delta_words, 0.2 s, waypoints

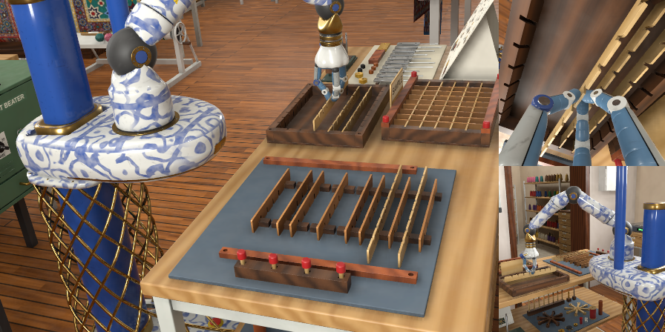R 160 602 1621, -2 100 4, 92 3 -39, 0, tips 0 -10 147, 6 4 146, -5 4 146. Base. Camera 671, -5 44 90, 99 12 0

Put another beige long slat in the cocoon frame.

R down 2 near 2 tipaway 0 open 8t500517490i481488487m518488486 B500500500
